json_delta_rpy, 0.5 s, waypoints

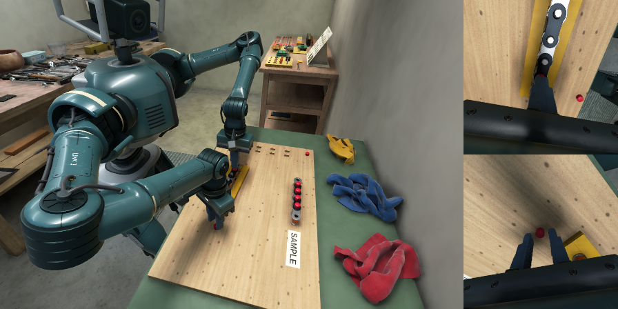R 349 -205 896, 0 0 -100, -81 58 0, 27. L 352 11 936, 1 0 -100, -99 10 -1, 0. Base. Camera 492 -609 1444, -19 78 -59, 97 24 1

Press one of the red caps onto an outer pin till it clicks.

{"right": {"position": {"x": 1.6, "y": -0.3, "z": -0.3}, "rotation": {"roll": 0.0, "pitch": 0.2, "yaw": 0.0}}, "left": {"position": {"x": 1.0, "y": 0.4, "z": 3.3}, "rotation": {"roll": 0.3, "pitch": 0.5, "yaw": 0.0}, "grip": 0.20}, "base": {"forward": -0.1, "left": -0.1, "turn_left": 0.0}}
